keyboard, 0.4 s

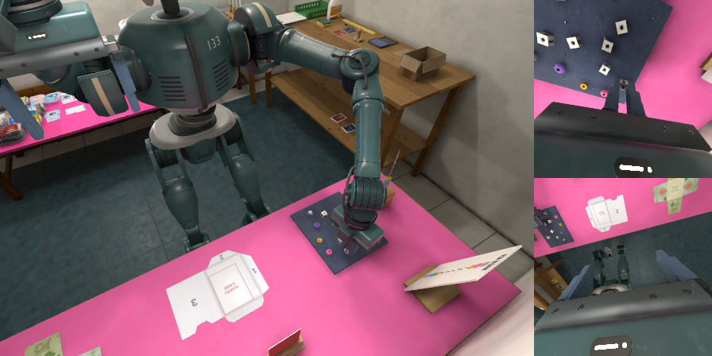R -244 215 324, 0 100 0, -88 0 -47, 110. L 190 659 375, 1 100 -1, 60 -1 -80, 13. Base. Camera 702, -2 73 69, 100 3 0

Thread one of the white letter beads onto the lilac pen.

L> d28 r60 w37 e2 x4
